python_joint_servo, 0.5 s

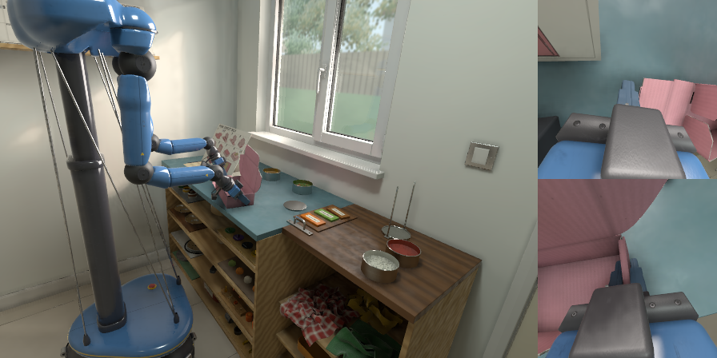R joints -12 -11 96 -11 -42 23, 511 -153 850, 70 2 -71, -7 -99 -10, 13. L joints 7 5 86 18 -70 -12, 549 208 847, 39 -25 -89, -8 -97 24, 0. Torso joints 772. Base. Camera -41 -1307 1416, 48 81 -33, 87 -49 5
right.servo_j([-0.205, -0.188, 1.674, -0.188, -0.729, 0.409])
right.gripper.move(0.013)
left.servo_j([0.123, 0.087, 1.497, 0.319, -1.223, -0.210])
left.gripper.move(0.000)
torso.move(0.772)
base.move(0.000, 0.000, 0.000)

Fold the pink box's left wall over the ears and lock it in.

right.servo_j([-0.280, -0.173, 1.636, -0.394, -0.756, 0.520])
right.gripper.move(0.010)
left.servo_j([0.100, 0.079, 1.638, 0.390, -1.354, -0.124])
left.gripper.move(0.029)
